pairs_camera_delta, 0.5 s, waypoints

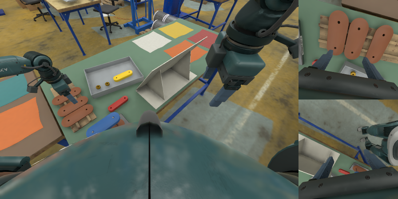R 169 -33 309, 0 57 82, -9 82 -56, 88. L -404 -19 584, 0 57 82, -67 -61 43, 86. Base. Head 0 55. Camera 1420, 0 -57 -82

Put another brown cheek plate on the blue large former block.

R: position x=+0 y=+0 z=+0 | L: position x=-100 y=-38 z=+80 rotation rx=+0.3 ry=-0.2 rz=+0.1 | base forward=+0 left=+0 turn_left=+0.0 | head pan=+0.0 tilt=-0.1
